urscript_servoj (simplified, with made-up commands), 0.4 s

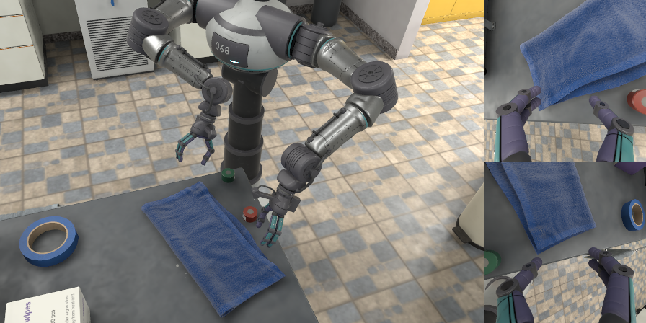R joints 98 -4 71 92 -118 -77 140, 365 69 88, 58 0 -82, 66 -58 47, 52, tips 0 -32 96, 8 31 97, -8 32 97. L joints 112 60 45 89 -89 -33 68, 440 312 74, 53 -10 -84, -68 -64 -35, 54, tips 0 33 96, 8 -32 97, -8 -33 97. Torso joints 391. Camera 912 513 792, -61 -34 -71, -54 84 6
right: servoj([1.7136, -0.0783, 1.2445, 1.6123, -2.0662, -1.3400, 2.4460])
right: rq_move(94)
right: set_thumb([0.000, -0.032, 0.096])
right: set_index([0.008, 0.031, 0.097])
right: set_middle([-0.008, 0.032, 0.097])
left: servoj([1.9621, 1.0487, 0.7804, 1.5614, -1.5477, -0.5843, 1.1908])
left: rq_move(89)
left: set_thumb([0.000, 0.033, 0.096])
left: set_index([0.008, -0.032, 0.097])
left: set_middle([-0.008, -0.033, 0.097])
set_torso([0.391])

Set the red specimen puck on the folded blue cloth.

right: servoj([1.8081, 0.1747, 1.2474, 1.9430, -2.0658, -1.3756, 2.4982])
right: rq_move(95)
right: set_index([0.008, 0.032, 0.097])
left: servoj([2.0537, 1.0403, 0.7214, 1.7554, -1.6333, -0.7067, 1.6571])
left: rq_move(87)
left: set_thumb([0.000, 0.033, 0.095])
